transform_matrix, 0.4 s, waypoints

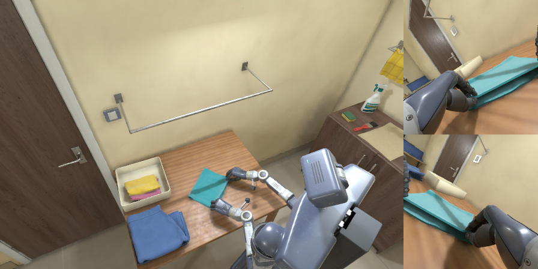R 538 -132 811, 47 36 -81, 77 28 57, 0, tips 13 39 124, 19 51 126, 3 51 126, -13 50 122, -28 52 110. L 473 59 811, 59 3 -81, -77 -28 -58, 0, tips 16 -38 125, 23 -51 126, 5 -52 125, -13 -50 122, -29 -52 110. Base. Camera 17 611 2159, 50 -48 -72, -69 -72 0
right matrix: -0.431 0.769 0.472 0.538 0.891 0.281 0.356 -0.132 0.141 0.574 -0.807 0.811; gripper: 0.000; thumb: 0.013 0.039 0.124; index: 0.019 0.051 0.126; middle: 0.003 0.051 0.126; ring: -0.013 0.050 0.122; little: -0.028 0.052 0.110
left matrix: 0.242 -0.770 0.591 0.473 -0.960 -0.277 0.033 0.059 0.138 -0.575 -0.806 0.811; gripper: 0.000; thumb: 0.016 -0.038 0.125; index: 0.023 -0.051 0.126; middle: 0.005 -0.052 0.125; ring: -0.013 -0.050 0.122; little: -0.029 -0.052 0.110
base: 0.000 0.000 0.000

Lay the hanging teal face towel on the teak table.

right matrix: -0.431 0.770 0.471 0.530 0.891 0.281 0.355 -0.135 0.141 0.573 -0.807 0.815; gripper: 0.037; thumb: 0.016 0.020 0.124; index: 0.021 0.072 0.126; middle: 0.004 0.072 0.125; ring: -0.012 0.071 0.122; little: -0.028 0.072 0.110
left matrix: 0.243 -0.770 0.590 0.465 -0.960 -0.277 0.034 0.057 0.137 -0.575 -0.806 0.815; gripper: 0.037; thumb: 0.015 -0.021 0.124; index: 0.021 -0.073 0.125; middle: 0.004 -0.072 0.125; ring: -0.013 -0.071 0.121; little: -0.028 -0.072 0.109
